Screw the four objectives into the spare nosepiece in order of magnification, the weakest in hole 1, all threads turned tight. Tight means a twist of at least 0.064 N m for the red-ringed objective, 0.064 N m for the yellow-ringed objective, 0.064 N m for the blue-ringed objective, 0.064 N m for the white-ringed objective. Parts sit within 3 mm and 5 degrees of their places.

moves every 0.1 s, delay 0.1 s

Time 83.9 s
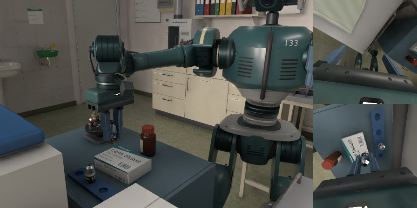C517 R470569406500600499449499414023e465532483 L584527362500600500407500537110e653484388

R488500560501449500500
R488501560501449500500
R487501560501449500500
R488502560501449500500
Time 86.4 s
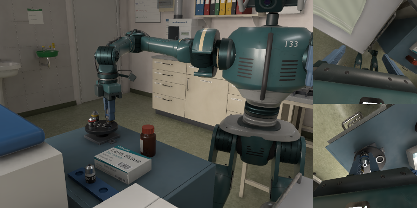C517 R458580465500600500535500406023e475517538 L584527362500600500407500537110e653485388

R500501500499559499500
R500501500499559499500e500502501
R500500500499559499500
R500500500499559499500
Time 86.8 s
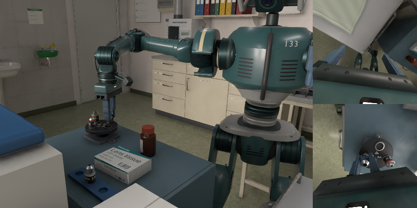C517 R458580465500600500449500414023e475518538 L584527362500600500407500537110e653484388

R500500500499560499500
R500500500500560500500
R500500500500559500500
R500500500499559499500e500502500
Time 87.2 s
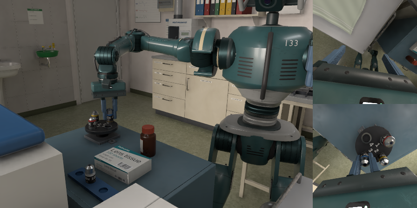C517 R458580465500600500401500487023e475517538 L584527362500600500407500537110e653484388

R500500500499559499500
R500500500499559499500
R500500500499559499500
R500500500499559499500
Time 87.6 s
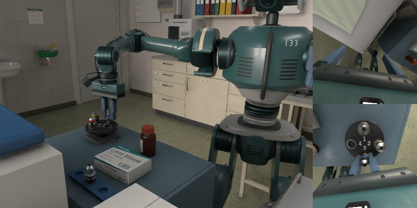C517 R458580465500600500428500569023e475517538 L584527362500600500407500537110e653484388

R500500500499559499500
R500500500499559499500e500502500
R500500500499560499500
R500500500499560499500
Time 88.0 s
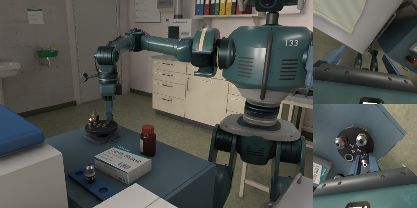C517 R457580465500600500509500600023e475517538 L584527362500600500407500537110e653484388

R500500500499559499500
R500500500499559499500
R500500500499555500500
R500500500499534500500
